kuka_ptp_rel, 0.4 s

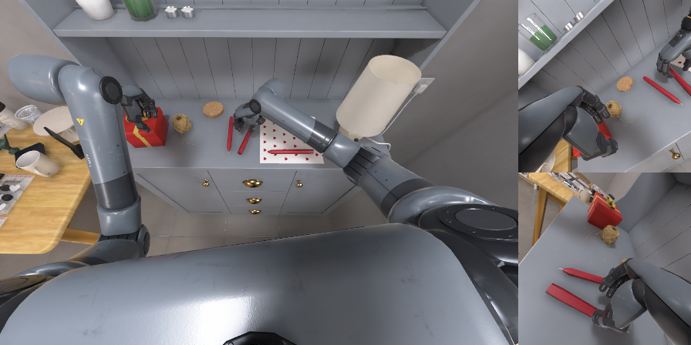R joints 41 26 -43 85 55 -61 -14, 624 -18 946, 0 -1 -100, 51 86 -1, 33, tips 17 22 124, 26 71 125, 6 71 125, -15 72 121. L joints 18 17 2 128 20 -107 8, 528 265 1127, 0 0 -100, -99 13 0, 37, tips 17 -20 124, 26 -74 125, 6 -74 125, -15 -74 121. Torso joints 768. Base. Camera 114 -9 1504, 47 -6 -88, -13 -99 0

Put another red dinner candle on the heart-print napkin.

R: PTP_REL {A1 17.60, A2 -13.91, A3 -0.67, A4 -32.06, A5 18.96, A6 -3.18, A7 -32.72}
R: GRIP(33.2)
L: PTP_REL {A1 0.01, A2 -0.03, A3 -0.16, A4 0.18, A5 -0.13, A6 -0.12, A7 0.12}
L: GRIP(37.7)
